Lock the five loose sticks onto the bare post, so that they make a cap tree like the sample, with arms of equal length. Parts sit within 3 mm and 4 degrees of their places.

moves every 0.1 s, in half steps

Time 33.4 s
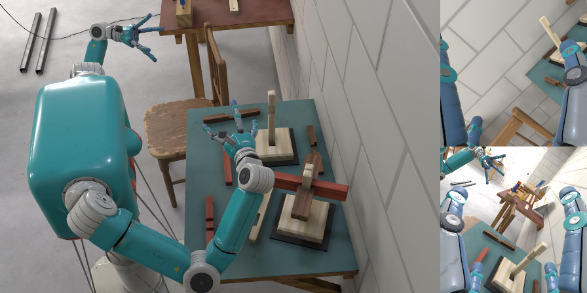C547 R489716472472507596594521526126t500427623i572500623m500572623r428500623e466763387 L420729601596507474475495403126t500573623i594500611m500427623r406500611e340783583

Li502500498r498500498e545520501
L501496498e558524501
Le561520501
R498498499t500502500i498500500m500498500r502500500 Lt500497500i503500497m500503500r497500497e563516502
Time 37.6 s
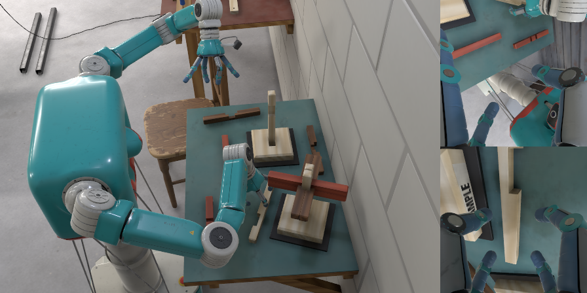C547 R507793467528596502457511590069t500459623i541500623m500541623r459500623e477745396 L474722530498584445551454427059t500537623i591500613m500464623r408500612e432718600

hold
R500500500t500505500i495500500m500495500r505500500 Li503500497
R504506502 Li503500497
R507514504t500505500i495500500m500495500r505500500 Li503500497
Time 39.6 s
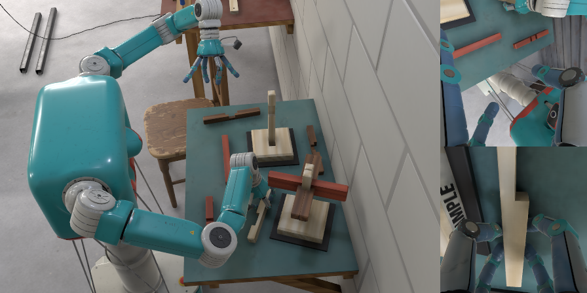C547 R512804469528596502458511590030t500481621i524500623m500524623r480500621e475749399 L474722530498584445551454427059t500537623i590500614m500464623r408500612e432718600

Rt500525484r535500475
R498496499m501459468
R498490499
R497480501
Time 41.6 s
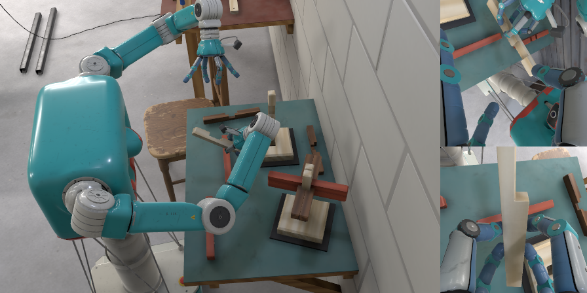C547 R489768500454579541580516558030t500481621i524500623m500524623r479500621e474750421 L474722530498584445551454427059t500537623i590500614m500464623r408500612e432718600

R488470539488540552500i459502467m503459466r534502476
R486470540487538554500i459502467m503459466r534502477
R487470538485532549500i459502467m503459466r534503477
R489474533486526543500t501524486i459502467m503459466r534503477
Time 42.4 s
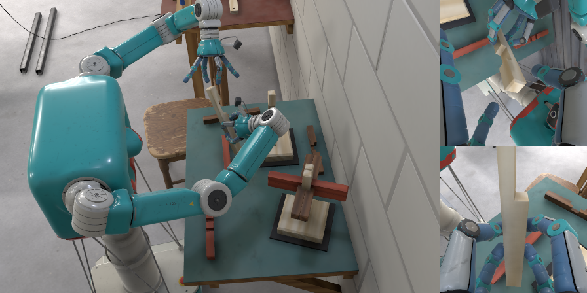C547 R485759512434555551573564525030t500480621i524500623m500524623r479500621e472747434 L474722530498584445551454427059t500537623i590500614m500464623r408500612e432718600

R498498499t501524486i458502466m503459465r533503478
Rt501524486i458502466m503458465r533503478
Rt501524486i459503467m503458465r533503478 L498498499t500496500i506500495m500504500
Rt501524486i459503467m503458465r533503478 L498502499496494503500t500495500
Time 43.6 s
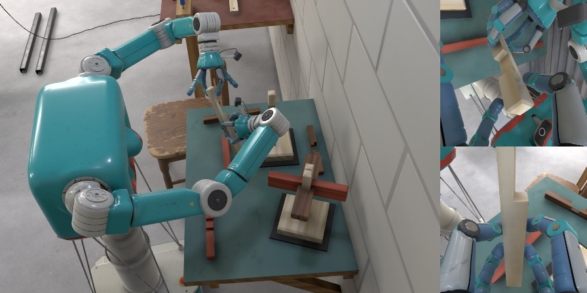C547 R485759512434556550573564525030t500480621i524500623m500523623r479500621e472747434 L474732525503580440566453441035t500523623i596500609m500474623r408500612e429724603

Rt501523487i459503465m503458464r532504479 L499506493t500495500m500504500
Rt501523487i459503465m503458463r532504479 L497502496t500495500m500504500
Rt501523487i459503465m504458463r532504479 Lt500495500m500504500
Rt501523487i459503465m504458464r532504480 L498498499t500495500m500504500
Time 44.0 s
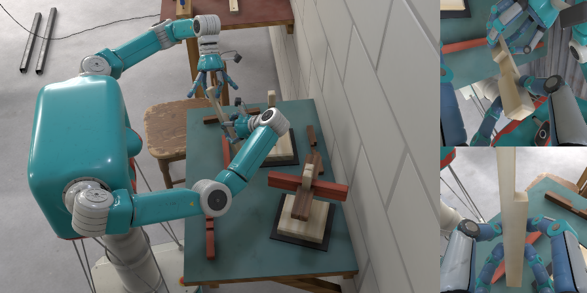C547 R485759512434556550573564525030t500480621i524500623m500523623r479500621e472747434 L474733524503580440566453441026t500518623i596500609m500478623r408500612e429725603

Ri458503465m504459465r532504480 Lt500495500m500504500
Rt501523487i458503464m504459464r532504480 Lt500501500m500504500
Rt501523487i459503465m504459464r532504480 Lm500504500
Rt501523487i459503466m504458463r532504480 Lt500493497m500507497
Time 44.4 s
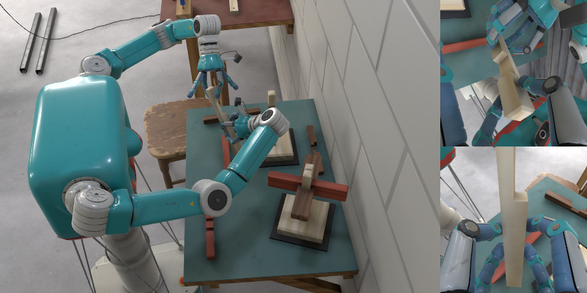C547 R485759512434556550573564525030t500480621i524500622m500523623r479500621e472747434 L474733524503580440566453441022t500518623i596500609m500482623r408500612e429725603

Rt501522487i459503466m504458463r531504480 Lt500480489i498500502m500523486r498500499
Rt501522488i459503466m504459464r531504481 Lt500471481i495500504m500535473r501500501
Rt501522488i459503466m504460466r531504481 Lt500470478i493500506m500538468r504500503
Rt501517491i465502476m504466476r525502487 Lm500538468r506500504
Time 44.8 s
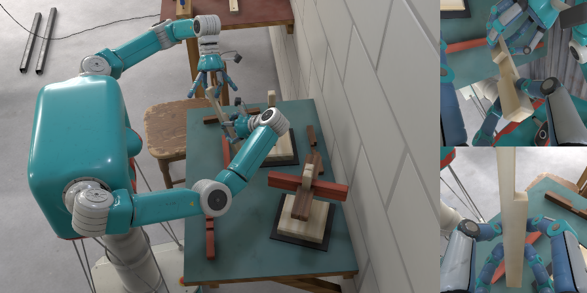C547 R485759512434556550573564525030t500480622i524500623m500523623r479500621e472746434 L474733524503580440566453441017t500513622i592500613m500483622r409500613e429725603

Rt500506498i486501495m502487495r509501497 Lt500472479i495500504r506500504
Rt500499500i501500500m500501500r499500500 Li495500504r506500504
Rt500498500i502500500m500502500r498500500 Li495500503r506500504
Rt500497500i503500500m500503500r497500500
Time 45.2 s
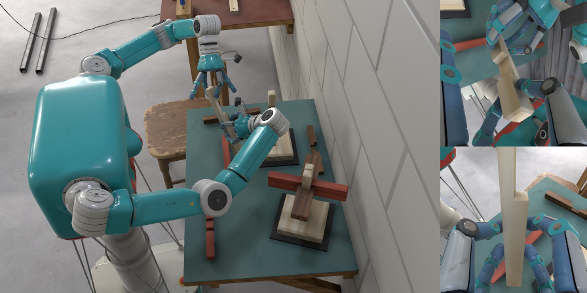C547 R485759512434556550573564525035t500478622i526500623m500526623r477500622e472746434 L474733524503580440566453441017t500513622i586500617m500483622r416500618e429725603

Rt500496500i503500500m500504500r496500500 Li498500501r505500503
Rt500490501i508500500m500508500r490500501 Li496500502
Rt500490501i508500500m500508500r490500501 Li495500503
Rt500493501i505500500m500505500r493500501
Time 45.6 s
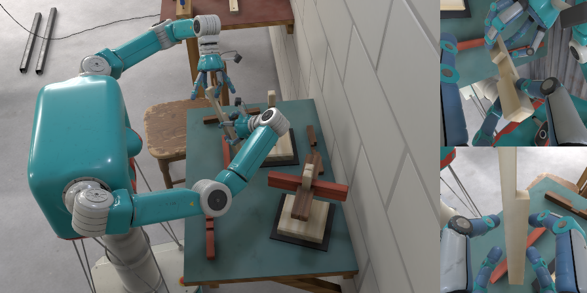C547 R485759512434556550573564525051t500468623i533500623m500533623r469500623e472747434 L474733524503580440566453441017t500513622i581500619m500483622r420500620e429725603

Li495500502r502500501
hold
hold
R502494496t500491500i508500500m500508500r491500500 Li497500501
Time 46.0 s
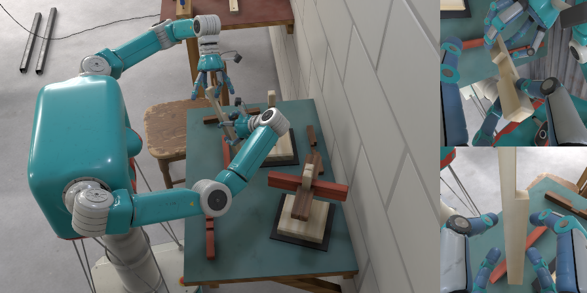C547 R485759512434556550573564525054t500467623i534500623m500534623r467500623e472747434 L474733524503580440566453441017t500513622i577500621m500483622r421500621e429725603

R509488491t500483500i516500500m500516500r483500500
R517480484498500499500t500476500i524500500m500524500r475500500
R523474478496502498500t500481500i520500500m500520500
R529464463492508494500e519476469
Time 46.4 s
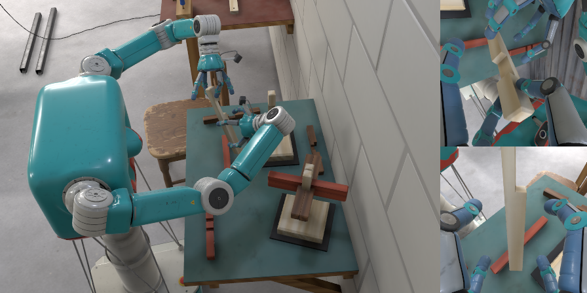C547 R490755508435557550574563522099t500443624i556500624m500556624r444500623e474743433 L474733524503580440566453441017t500513622i575500622m500483622r421500621e429725603

R533456447485514485500 L499496497
R530452435479522475500e525474427 L508494498501496503500
R525452423473530470500e526468409 L522494498502492505500
R518454415470536463500r499500500e522458399 L541492495504486509500
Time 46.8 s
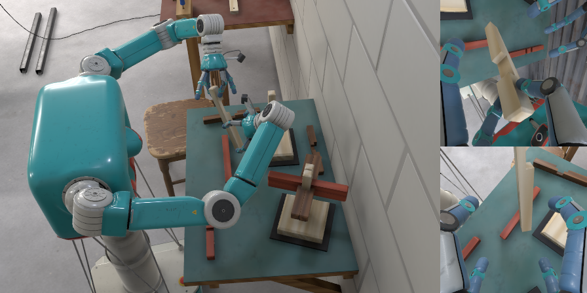C547 R497746492458577548587549497105t500441623i559500624m500559623r441500623e479737418 L478732524503580440570456444017t500513622i575500622m500483622r421500621e430724601

R515456408469540461500e515448395 L561488492508478515500
R510460405470542459500 L578484489511470522500
R507462406472542458500e497448408 L591484487512462524500
R505466405475542457500e490440408 L598490486514456525500
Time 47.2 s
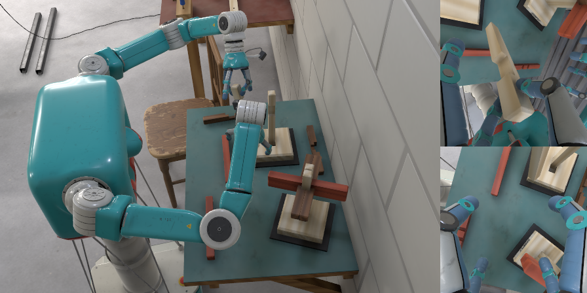C547 R501738471501593536590515459105t500441623i559500624m500559623r441500623e481726396 L496730522502585448588474461017t500513622i575500622m500483622r421500621e441717590

R503466404479542459500e483442416 L598496486517454527500
R500470414483538464500e478442422 L591506492517452527500
R500474428487530468500e477446436 L582516498515454524500
R500480453492520477500 L562526511512464516500
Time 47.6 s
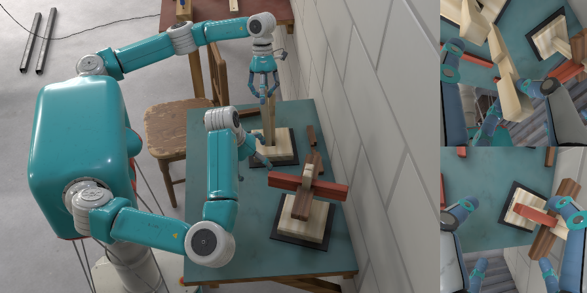C547 R502732453534592520576486437105t500441623i559500624m500559623r441500623e476713378 L516733521500591458600496491017t500513622i575500622m500483622r421500621e451708569

R499486472496512486500 L542528518510474510500
R498492487497506494500 L525528520506484506500
L509520516504492502500
R498496499500500500500 L501512514
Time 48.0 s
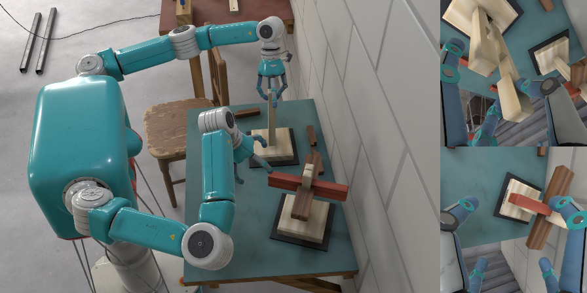C547 R502731451538591517573482434105t500441623i559500624m500559623r441500623e475711376 L521739525500593463600500502017t500513622i575500622m500483622r421500621e453707562

L499506511
hold
R497498501
hold
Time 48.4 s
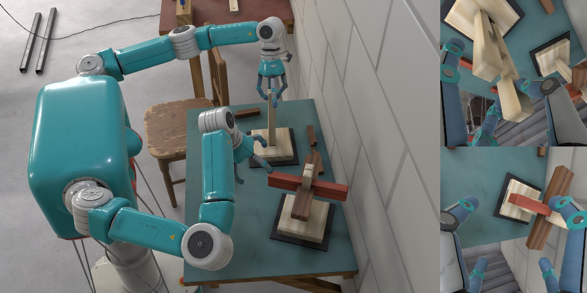C547 R502731451538591517573482434105t500441623i559500624m500559623r441500623e475711376 L521740526501593463600500502017t500513622i575500622m500483622r421500621e453708563

hold
hold
hold
L499498502
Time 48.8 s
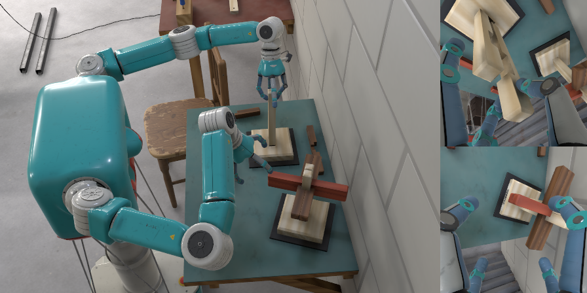C547 R502731451538591517573482434105t500441623i559500624m500559623r441500623e475711376 L521740526501593463600500502017t500513622i575500622m500483622r421500621e453708563

L499500506497498501500
L499500506
L500500509
L500500509500498500500
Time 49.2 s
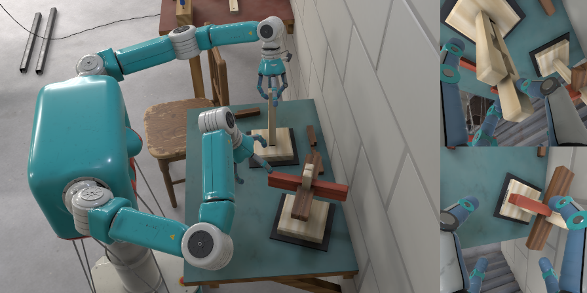C547 R502731451538591517573482434105t500441623i559500624m500559623r441500623e475711376 L521741528501592461600500503017t500513622i575500622m500483622r421500621e453709564

L500502509
L501504507
L500504504
L497504501
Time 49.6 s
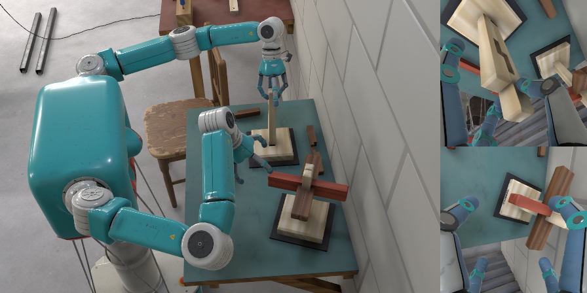C547 R502731451538591517573482434105t500441623i559500624m500559623r441500623e475711376 L522742529501592461600501503017t500513622i575500622m500483622r421500621e453709565

L498506499
L498506499
L498506499
L498508499
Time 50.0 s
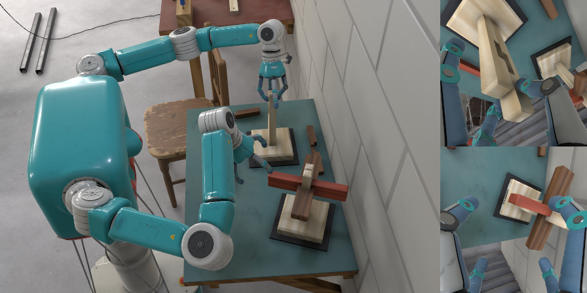C547 R502731451538591517573482434105t500441623i559500624m500559623r441500623e475711376 L522744529501592461600501504017t500513622i575500622m500483622r421500621e453711565

L497508501
L497508501
L498506499
L498506499
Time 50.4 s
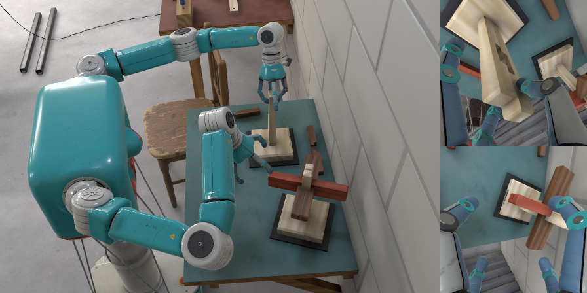C547 R502731451538591517573482434105t500441623i559500624m500559623r441500623e475711376 L522747529501592461600501504017t500513622i575500622m500483622r421500621e452712566

L496506498
L498506499
L497506501
L497506501
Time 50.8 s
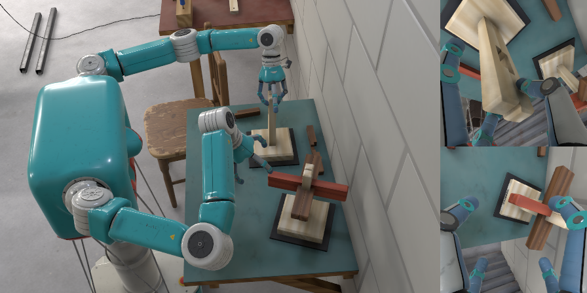C547 R502731451538591517573482434105t500441623i559500624m500559623r441500623e475711376 L522749529501592461600501504017t500513622i575500622m500483622r421500621e452713567

L497504501
L498502499
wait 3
Lt500480487m500535473r501500501
Lt500492497i499500501m500519492r502500501
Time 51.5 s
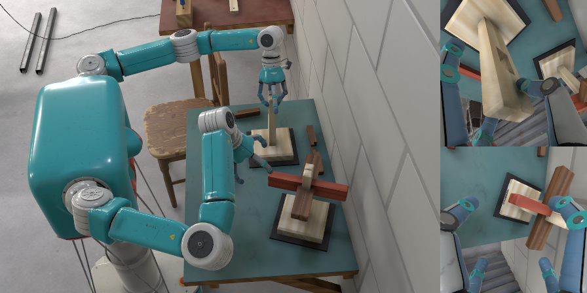C547 R502731451538591517573482434105t500441623i559500624m500559623r441500623e475711376 L522750529501592461600501504017t500513622i575500622m500483622r421500621e452714567

Lt500524506m500483506r504500501
Lt500546505i498500501m500452504r505500502
Lt500550501i498500501m500453503r504500501
Lt500534498
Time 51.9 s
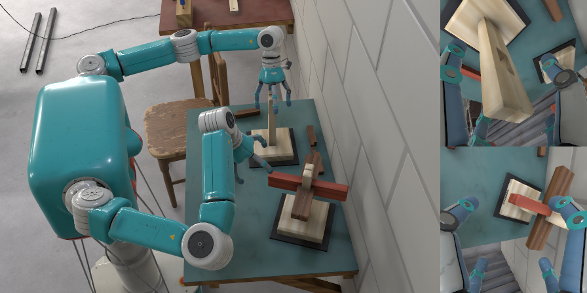C547 R502731451538591517573482434105t500441623i559500624m500559623r441500623e475711376 L522750529501592461600501504100t500558628i573500623m500445628r427500623e452714567

Lt500521494m500477494
hold
Lt500508497
hold
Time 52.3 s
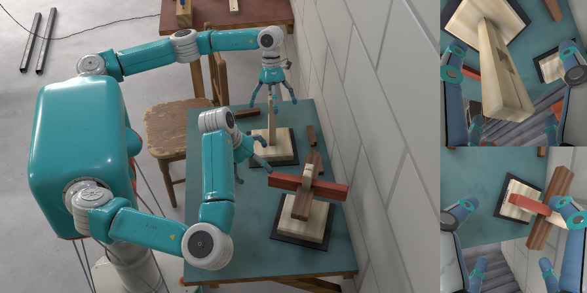C547 R502731451538591517573482434105t500441623i559500624m500559623r441500623e475711376 L522750529501592461600501504126t500573623i573500623m500429623r428500623e452714567

Lt500501500
L497494501t500491500i493500500m500506500r507500500
L498488504t500487500i488500500m500512500r512500500
L499478506t500488500i488500500m500512500r512500500
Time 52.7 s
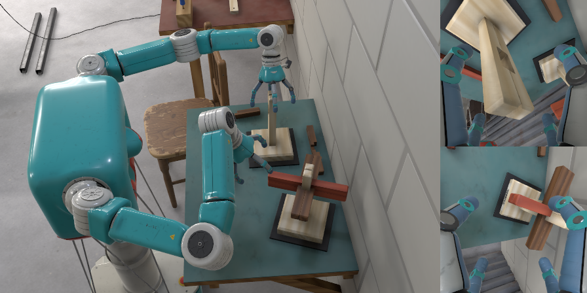C547 R502731451538591517573482434105t500441623i559500624m500559623r441500623e475711376 L522748529501592461600501504114t500564623i564500624m500436624r436500624e452714567

L496468512t500491500i489500500m500511500r511500500
L491454513500502500500t500493500i489500500m500511500r511500500
L481438515499508497500i489500500m500511500r511500500
L468432508499516493500t500495500i489500500m500511500r511500500
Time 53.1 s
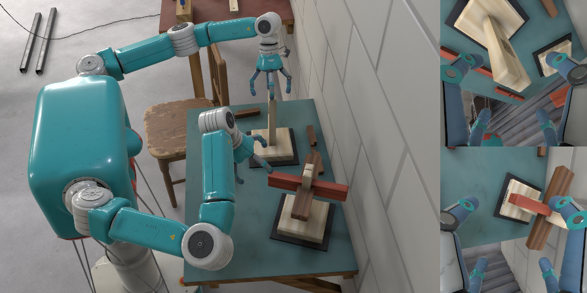C547 R502731451538591517573482434105t500441623i559500624m500559623r441500623e475711376 L519738532501592461600499499093t500555623i552500623m500449624r449500623e451709568

L451436494501524489500t500494500i489500500m500511500r511500500
L436448480502530488500t500493500i496500500m500504500r505500500
L424472464500532487500t500492500i495500500m500504500r505500500
L420496451500532487500t500491500i497500500m500503500
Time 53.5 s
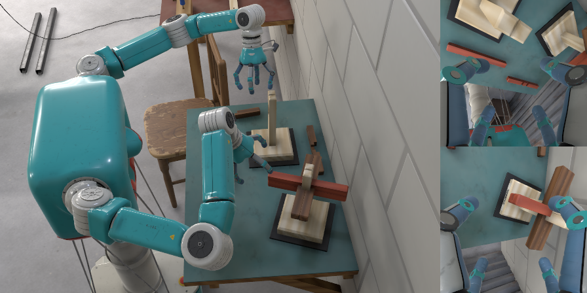C547 R502731451538591517573482434105t500441623i559500624m500559623r441500623e475711376 L505730527501592462597489477078t500547623i545500623m500456624r456500623e447707579

L425522442501530489500t500497500i490500499m500510499r510500499
L430540436500526491500i498500500m500502500r502500500
L434554433500522491500t500495499i493500499m500507499r507500499
L437560435499520493500t500497500i502500500m500497500r497500500
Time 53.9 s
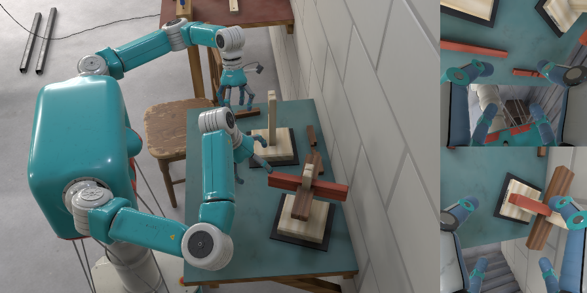C547 R502731451538591517573482434105t500441623i559500624m500559623r441500623e475711376 L490740513502593463590482459067t500543623i539500623m500462623r462500623e445714584

L443564436498518495500i502500500
L447570433501516494500
L451572435501514494500e509552480
L452574436500512496500e510554473
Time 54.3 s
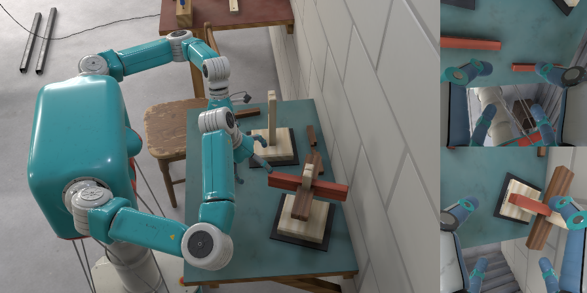C547 R502731451538591517573482434105t500441623i559500624m500559623r441500623e475711376 L478756499501593463583479449069t500542623i541500623m500459623r459500623e446724581

L454576437500512496500e509546475
L458578439500512496500e509544471
L460580438500512496500e508548464
L462580439500510496500
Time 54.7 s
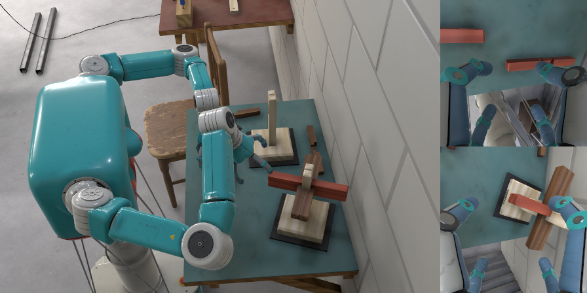C547 R502731451538591517573482434105t500441623i559500624m500559623r441500623e475711376 L469774485501593463578476442070t500542623i541500623m500458623r459500623e448734574

L468578445500510496500
L473572452500508496500
L482562461500506496500
L488546471499504497500
